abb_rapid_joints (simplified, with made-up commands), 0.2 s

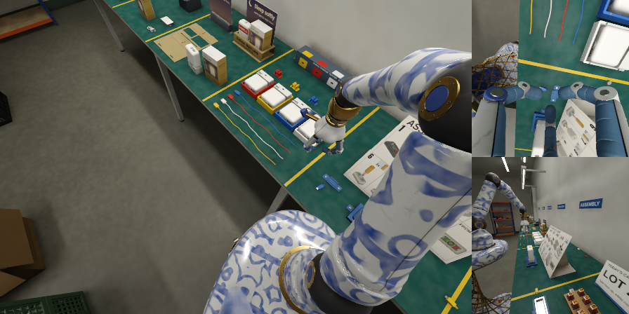R joints -9 22 5 116 -4 43 59, 453 90 173, -1 -1 -100, 73 -68 0, 28, tips 0 -22 133, 19 11 133, -19 11 133. Torso joints 582. Base. Camera -3 180 788, 42 21 -88, 44 -90 0
MoveAbsJ [-9.1,22.4,5.0,115.6,-3.8,42.7,59.4], v10, fine, tool0;
g_MoveTo 27.8;
Set_thumb [0.0,-21.8,132.8];
Set_index [19.0,10.9,132.7];
Set_middle [-18.8,11.2,132.7];
Set_torso [582.4];
Set_base [0.0,0.0,0.0];

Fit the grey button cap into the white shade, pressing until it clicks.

MoveAbsJ [-5.6,29.8,3.8,107.7,-4.0,42.8,54.8], v300, fine, tool0;
Set_index [18.3,11.2,132.9];
Set_middle [-19.3,10.4,132.9];
Set_base [-0.1,0.2,0.0];
